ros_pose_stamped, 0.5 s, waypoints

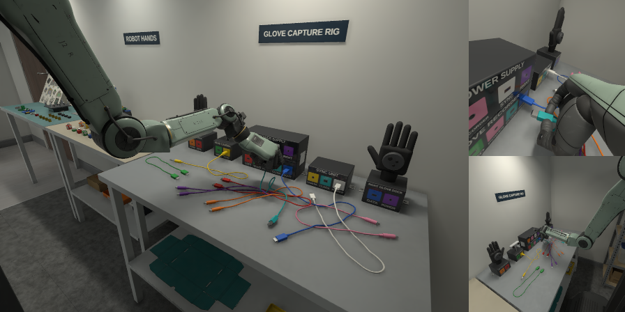R 662 -194 65, 35 -2 -94, 11 -99 6, 2, tips 22 40 129, 24 69 131, 8 54 76, -14 52 67. Base. Camera -70 -559 467, 74 53 -40, 59 -81 1
pose: {position: {x: 0.6615, y: -0.1936, z: 0.0653}, orientation: {x: 0.982, y: 0.058, z: 0.179, w: 0.021}}
gripper: {position: 0.0020}
thumb: {thumb_x: 0.0218, thumb_y: 0.0405, thumb_z: 0.1285}
index: {index_x: 0.0242, index_y: 0.0690, index_z: 0.1313}
middle: {middle_x: 0.0079, middle_y: 0.0543, middle_z: 0.0758}
ring: {ring_x: -0.0136, ring_y: 0.0517, ring_z: 0.0670}
base: {forward: 0.0000, left: 0.0000, turn_left: 0.000}

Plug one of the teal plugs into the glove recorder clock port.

pose: {position: {x: 0.6852, y: -0.1907, z: 0.0317}, orientation: {x: 0.984, y: -0.029, z: 0.174, w: 0.037}}
gripper: {position: 0.0000}
thumb: {thumb_x: 0.0258, thumb_y: 0.0644, thumb_z: 0.1155}
index: {index_x: 0.0302, index_y: 0.0449, index_z: 0.1133}
middle: {middle_x: 0.0079, middle_y: 0.0538, middle_z: 0.0760}
ring: {ring_x: -0.0136, ring_y: 0.0513, ring_z: 0.0669}
base: {forward: 0.0001, left: 0.0000, turn_left: 0.000}
